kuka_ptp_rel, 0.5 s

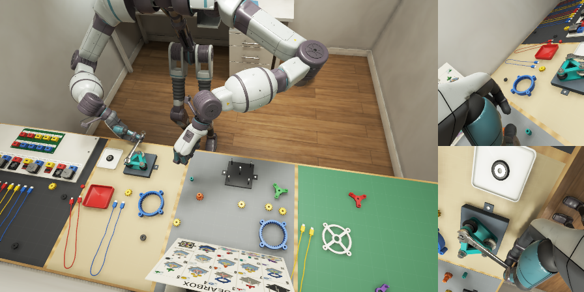R joints 33 45 -26 121 78 -68 144, 557 -79 95, 22 97 -11, -11 -9 -99, 0, tips 22 48 153, 30 67 154, 6 67 154. L joints 84 63 -69 120 59 -59 32, 655 206 172, -1 -1 -100, -88 47 0, 10, tips 24 -37 133, 26 -80 135, 9 -54 93. Torso joints 485. Base. Camera 1069 439 984, -51 -13 -85, -18 98 -4

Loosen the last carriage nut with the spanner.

R: PTP_REL {A1 6.86, A2 1.31, A3 -1.59, A4 -10.02, A5 14.28, A6 -11.97, A7 -21.36}
R: SET_thumb({thumb_x 0.0, thumb_y 1.1, thumb_z -1.0})
L: PTP_REL {A1 0.02, A2 -0.01, A3 0.00, A4 0.06, A5 -0.04, A6 -0.06, A7 0.06}
L: GRIP(10.7)
